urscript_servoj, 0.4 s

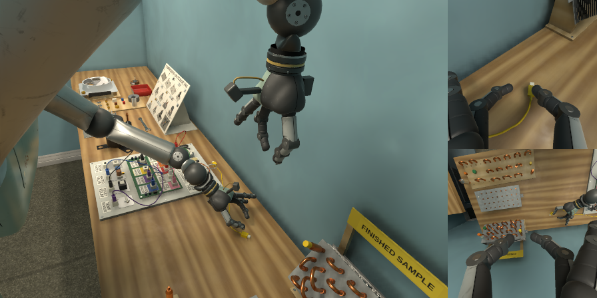R joints 141 20 -126 94 -72 46 65, 539 -145 523, 0 0 -100, 0 100 0, 27, tips 0 -23 145, 23 103 129, 0 21 147, -23 103 129. L joints 30 35 -56 76 -20 -11 131, 648 118 53, 58 -50 -64, -68 -73 -5, 32, tips 0 25 145, 23 -103 129, 0 -24 146, -23 -101 130. Torso joints 927. Base. Camera 268 -537 807, 34 78 -53, 92 -38 5
servoj([2.4558, 0.3479, -2.2078, 1.6374, -1.2648, 0.7951, 1.1418]) # right
rq_move(201) # right
set_thumb([0.000, -0.023, 0.145]) # right
set_index([0.023, 0.103, 0.129]) # right
set_middle([0.000, 0.021, 0.147]) # right
set_ring([-0.023, 0.103, 0.129]) # right
servoj([0.5230, 0.6025, -0.9827, 1.3242, -0.3500, -0.1921, 2.2791]) # left
rq_move(191) # left
set_thumb([0.000, 0.025, 0.145]) # left
set_index([0.023, -0.103, 0.129]) # left
set_middle([0.000, -0.024, 0.146]) # left
set_ring([-0.023, -0.101, 0.130]) # left
set_torso([0.927])
set_base([0.000, 0.000, 0.0000])

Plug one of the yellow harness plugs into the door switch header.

set_thumb([0.000, -0.023, 0.144]) # right
set_index([0.023, 0.102, 0.129]) # right
set_ring([-0.023, 0.102, 0.129]) # right
servoj([0.5306, 0.6056, -0.9857, 1.3116, -0.3614, -0.1573, 2.2624]) # left
set_index([0.023, -0.102, 0.129]) # left
set_middle([0.000, -0.025, 0.146]) # left
set_ring([-0.023, -0.103, 0.129]) # left
set_base([0.000, 0.000, -0.0003])
